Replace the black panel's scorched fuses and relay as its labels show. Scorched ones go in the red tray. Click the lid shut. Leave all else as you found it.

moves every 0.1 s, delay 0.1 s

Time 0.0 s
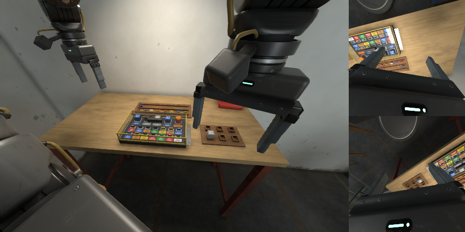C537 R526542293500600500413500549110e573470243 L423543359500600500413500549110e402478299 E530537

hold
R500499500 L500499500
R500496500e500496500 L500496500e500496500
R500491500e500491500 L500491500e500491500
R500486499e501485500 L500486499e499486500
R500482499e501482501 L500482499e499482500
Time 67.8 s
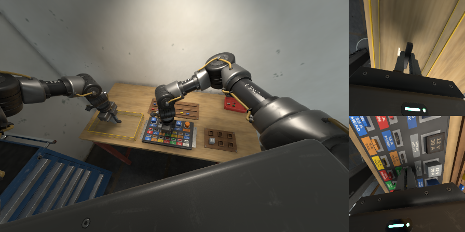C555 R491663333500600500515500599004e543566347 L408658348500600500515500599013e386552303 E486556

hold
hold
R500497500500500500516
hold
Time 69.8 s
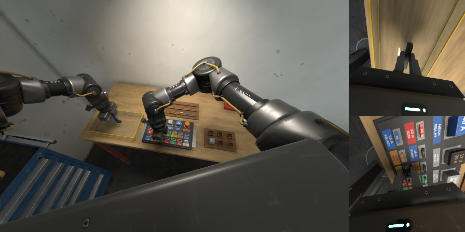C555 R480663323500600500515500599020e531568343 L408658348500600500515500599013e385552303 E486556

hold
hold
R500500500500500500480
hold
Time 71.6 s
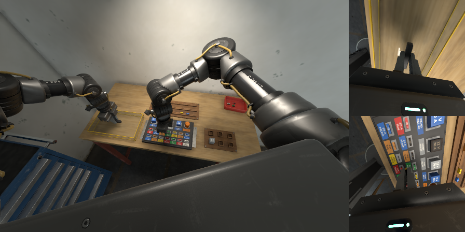C555 R490651329500600501515499599004e538554347 L408658348500600500515500599013e386552303 E486556

R553500530501500500500
R554500531502500499500
R553500531
R553500531502500499500
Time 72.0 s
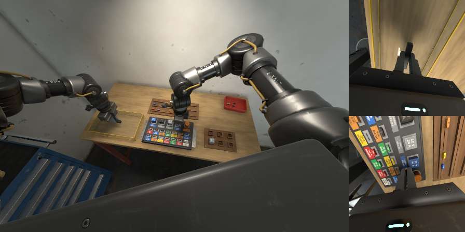C555 R513651343501600503515497599004e564552351 L408658348500600500515500599013e385552303 E486556

R553500531
R553500530502500499500
R553499531
R552499531502500499500
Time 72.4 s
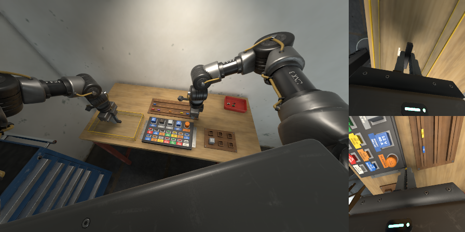C555 R531651354502600505515495599004e580551349 L408658348500600500515500599013e385552303 E486556

R552500531
R553500531502500499500
R553500531
R554500531502500499500
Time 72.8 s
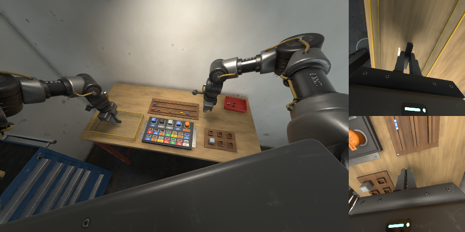C555 R551651366503600506515493599004e596550344 L408658348500600500515500599013e386552303 E486556

R553500531
R553500531502500499500
R553500532503500499500e520496490
R553502531
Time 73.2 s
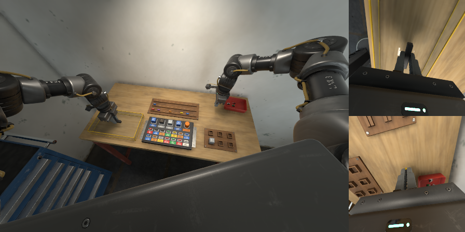C555 R575651380503600509515491598004e609549338 L408658348500600500515500599013e386552303 E486556

R553504531
R552507530
R549509528
R540510523
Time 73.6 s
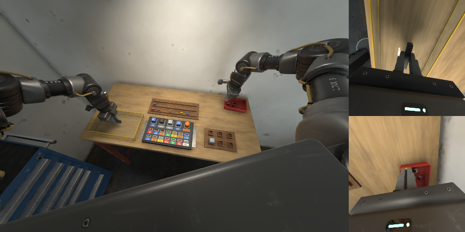C555 R595654392504599509515490598004e611551337 L408658348500600500515500599013e385552303 E486556

R529508517
R514504509
R505501503
hold
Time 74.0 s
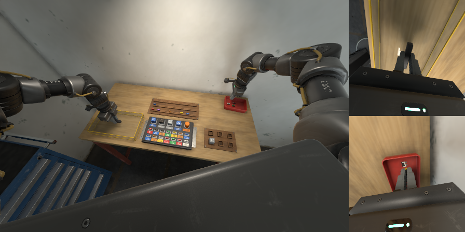C555 R603656397504599510515490598004e610554338 L408658348500600500515500599013e386552303 E486556

hold
hold
R500506499
R500512499
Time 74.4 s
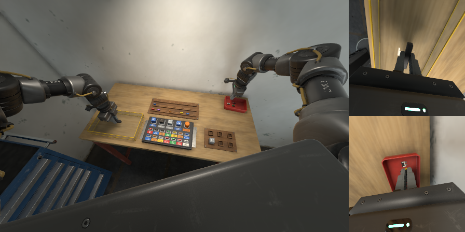C555 R603656397504599510515490598004e610554338 L408658348500600500515500599013e386552303 E486556

R500519499
R501521500
R501520499
R500516499500500501516
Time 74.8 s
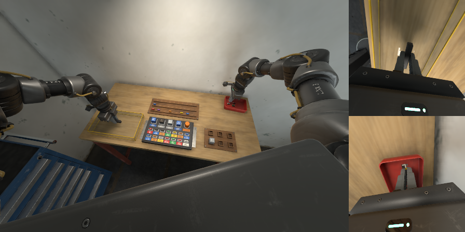C555 R603663397504599510515490598004e608558339 L408658348500600500515500599013e386552303 E486556

R500509499
hold
hold
R500498500
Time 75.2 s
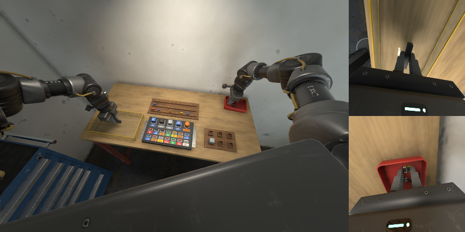C555 R603667397503599510515490598020e607562339 L408658348500600500515500599013e386552303 E486556

R500489500
R499479500
R494470498
R486468495
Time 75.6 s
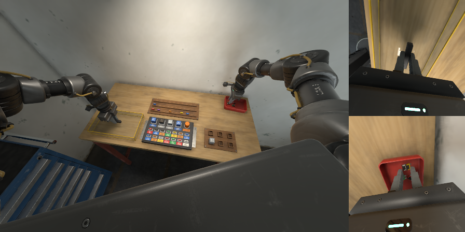C555 R602660396503599510515490598020e609557338 L408658348500600500515500599013e385552303 E486556

R472475491499500500500
R460486488
R449495486498500500500
R444498485498500501500
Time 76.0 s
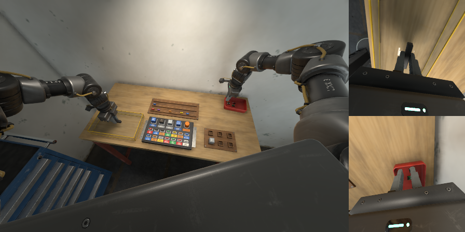C555 R588653393503600509515491598020e608552339 L408658348500600500515500599013e385552304 E486556

R442500483498500501500
R442500482498500501500e476499512
R443500483498500501500e472499513
R443499484498500501500e469499513
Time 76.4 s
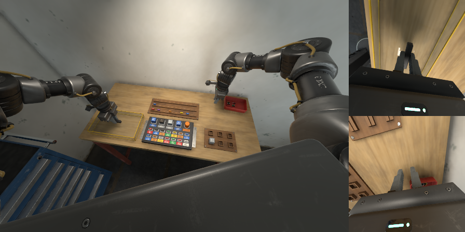C555 R568653387502600507515493599020e602552342 L408658348500600500515500599013e386552303 E486556

R442500483498500501500
R442500483498500501500
R441500483498500501500
R442499483498500501500
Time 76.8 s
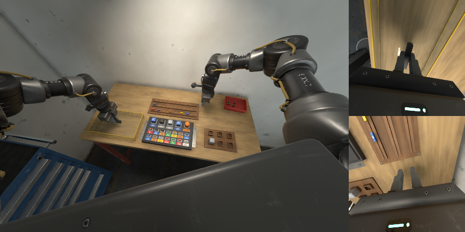C555 R546653380501600504515496599020e590552347 L408658348500600500515500599013e386552303 E486556

R443499483498500501500
R444500483498500501500
R452501486498500500500
R461503489498500500500
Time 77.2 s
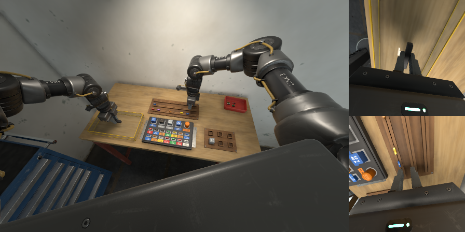C555 R523653374500600501516499599020e574554350 L408658348500600500515500599013e386552303 E486556

R473508492
R483515494
R491521497
R497523499
